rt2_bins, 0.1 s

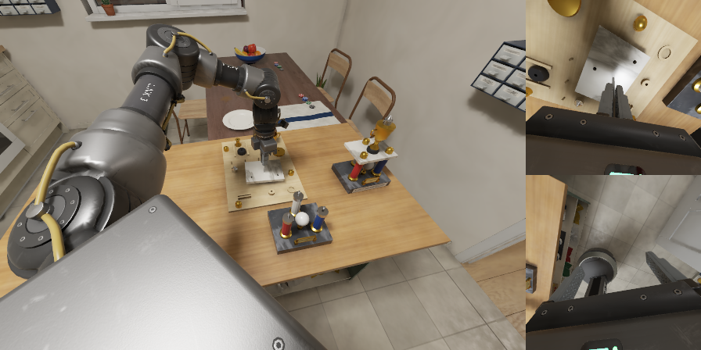R 529 -351 265, 0 0 -100, 0 -100 0, 110. L 536 411 100, -1 0 -100, -46 -89 1, 6. Base. Head 41 48. Camera 112 53 635, 51 44 -74, 65 -76 0

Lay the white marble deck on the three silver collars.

0 128 128 128 128 128 128 0 127 125 142 128 128 128 255 128 128 128 128 128
